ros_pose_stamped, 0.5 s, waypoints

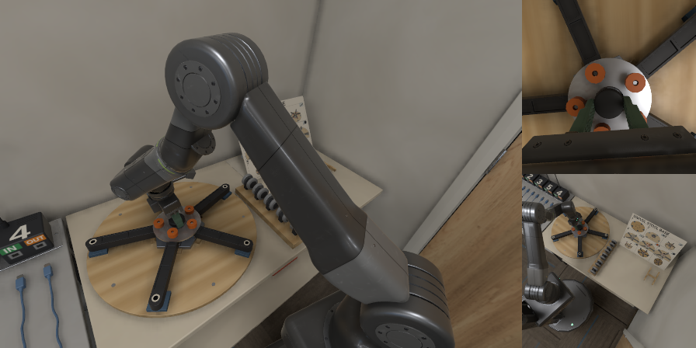R 557 289 65, 4 -17 -98, -97 -23 0, 45. Base. Camera 14 311 641, 69 -39 -61, -43 -90 9
pose: {position: {x: 0.5573, y: 0.2887, z: 0.0646}, orientation: {x: 0.781, y: -0.619, z: 0.070, w: 0.053}}
gripper: {position: 0.0449}
base: {forward: 0.0000, left: 0.0000, turn_left: 0.000}

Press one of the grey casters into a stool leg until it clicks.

pose: {position: {x: 0.5584, y: 0.2868, z: 0.0840}, orientation: {x: 0.781, y: -0.619, z: 0.070, w: 0.054}}
gripper: {position: 0.0599}
